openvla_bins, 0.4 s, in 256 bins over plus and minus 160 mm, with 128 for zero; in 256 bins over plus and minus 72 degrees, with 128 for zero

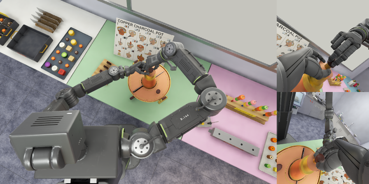R 72 -129 925, 0 27 96, -99 11 -3, 23, tips 12 21 104, 20 57 106, 5 56 105, -8 34 56, -18 32 50. L 62 -123 960, 90 42 -7, -43 87 -23, 14, tips 18 -22 104, 16 -60 105, 5 -37 62, -8 -34 55, -17 -33 49. Base. Camera 1228, 0 -26 -96

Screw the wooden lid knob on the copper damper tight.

128 128 129 128 139 170 17 129 135 126 127 124 127 128 126 127 128 128 126 128 128 128 128 128 128 128 128 128 50 128 128 128 128 128 128 128 128 128 128 128 128 128 128 128 128 128 128
